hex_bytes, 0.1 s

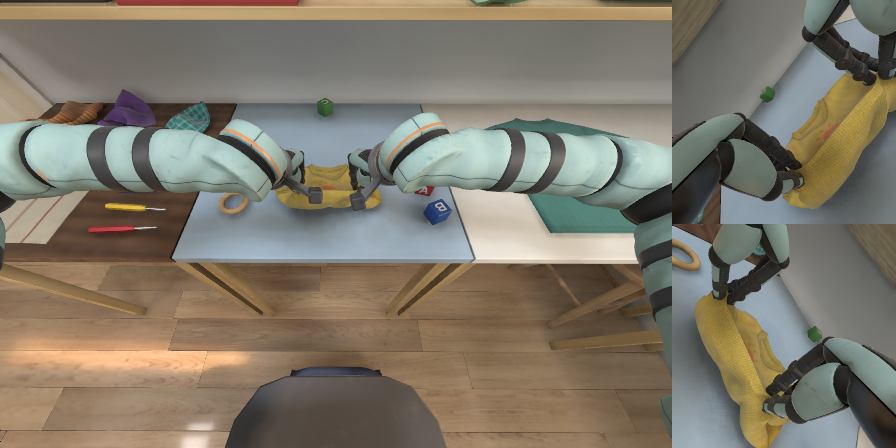R 46 344 310, 0 99 11, -41 -10 91, 0, tips 13 29 105, 18 42 105, 2 39 105. L -77 343 311, 0 99 12, -13 12 -98, 0, tips 13 -31 104, 18 -42 106, 4 -40 105. Base. Head 0 40. Camera 449, 0 84 54, 100 0 0

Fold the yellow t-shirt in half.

8257AF82281D812807FFF80080080080080080080080080080A8548237E38037FCFFF800800800800800800800800800800800800800800
